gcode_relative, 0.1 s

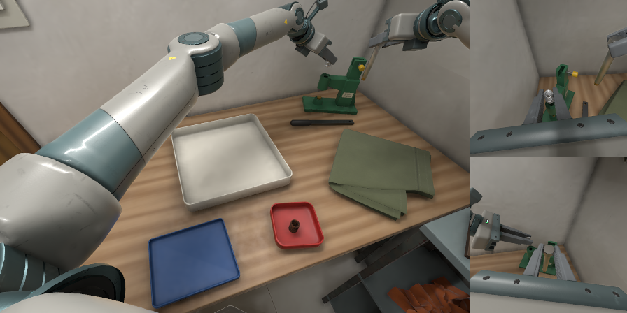R 913 -103 296, 79 31 -52, 37 -93 0, 28. L 984 16 203, 62 -54 -57, -66 -75 0, 22. Base. Head 22 47. Camera 131 30 539, 63 26 -73, 38 -93 0

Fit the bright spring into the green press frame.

T1 G91 G1 X0.0 Y0.0 Z0.0 A0.0 B0.0 C0.0 S17.7
T2 G91 G1 X1.2 Y-1.6 Z-6.1 A0.0 B0.0 C0.0 S0.0
